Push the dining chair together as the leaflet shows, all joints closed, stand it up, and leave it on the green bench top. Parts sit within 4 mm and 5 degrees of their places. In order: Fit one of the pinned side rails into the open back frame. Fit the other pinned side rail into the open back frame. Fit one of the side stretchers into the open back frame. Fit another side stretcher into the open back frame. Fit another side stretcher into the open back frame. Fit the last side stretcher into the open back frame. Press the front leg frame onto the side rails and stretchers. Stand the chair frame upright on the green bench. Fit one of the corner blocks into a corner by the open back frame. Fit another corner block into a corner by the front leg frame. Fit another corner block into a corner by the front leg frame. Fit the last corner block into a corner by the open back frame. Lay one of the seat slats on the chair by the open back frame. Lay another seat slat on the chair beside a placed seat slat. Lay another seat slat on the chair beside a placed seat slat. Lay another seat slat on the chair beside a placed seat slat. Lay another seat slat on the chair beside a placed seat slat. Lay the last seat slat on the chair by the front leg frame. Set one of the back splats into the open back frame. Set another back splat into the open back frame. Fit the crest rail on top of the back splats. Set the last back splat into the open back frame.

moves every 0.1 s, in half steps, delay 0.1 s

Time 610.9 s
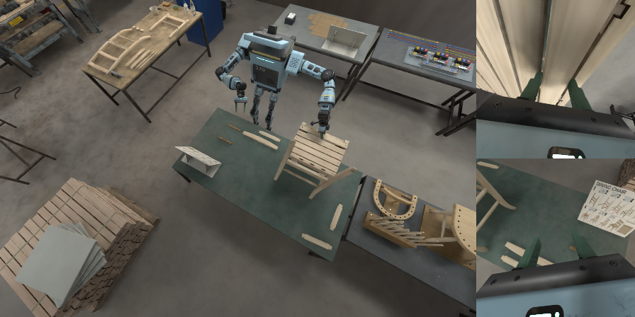C566 R490827513493573432401485495060e447804610 L666841453526591468551515585052e665764542

hold
L500500500500500500510
L500500500500500500509
hold
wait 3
L500490500
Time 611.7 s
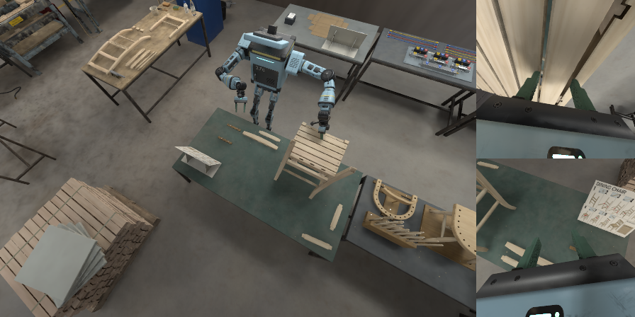C566 R489827513493573432401485495060e447804610 L666841453526591468551515585061e665764542

L500472500
L500468500
hold
hold
hold
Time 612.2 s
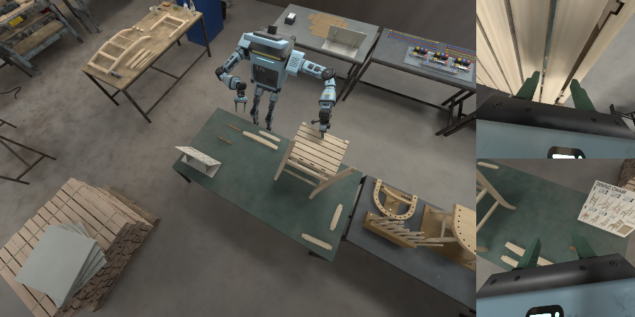C566 R489827514493573432401485495060e447804610 L666836453526591468551515585061e666762543

hold
R501522521502500500510 L500480500
R504546544506500499500 L500460500
R505562561513500499500 L498452500
R503564566519500496500 L498456502
